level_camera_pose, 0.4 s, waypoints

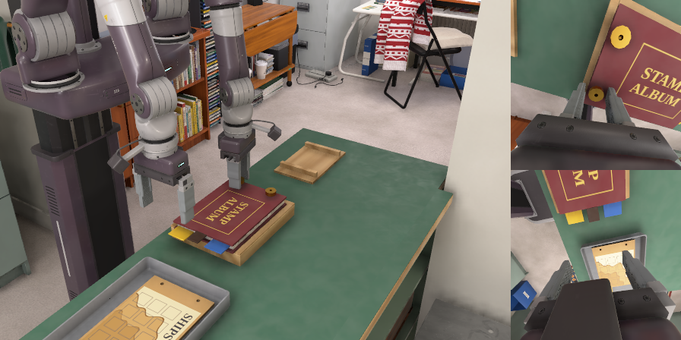R -173 581 868, 1 100 0, 83 -1 -55, 94. L -42 677 1134, 0 100 -1, -40 0 -92, 38. Base. Camera 747, 0 50 87, 100 1 0
R457645467501600500583499445094 L489669533500600499460500408038 B500500500

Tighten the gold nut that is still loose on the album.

L489669533501600499552499414038
